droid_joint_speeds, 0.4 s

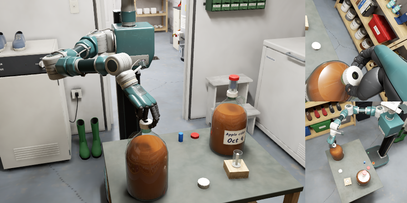R joints 87 34 -77 82 -101 64 -170, 656 -46 295, 0 0 -100, 79 62 0, 39, tips 16 18 124, 24 71 125, 6 71 125, -10 43 56, -22 42 51. Torso joints 645. Base. Camera 1525 -220 792, -88 20 -43, 23 97 -1

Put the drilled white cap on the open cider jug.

[0.02, 0.00, -0.07, 0.11, -0.27, 0.02, 0.53, 0.75, 0.002, 0.015, -0.005, 0.000, -0.007, -0.002, -0.002, -0.006, -0.001, 0.000, 0.000, 0.000, 0.000, 0.000, 0.000, 0.000, 0.000, 0.000, 0.000]
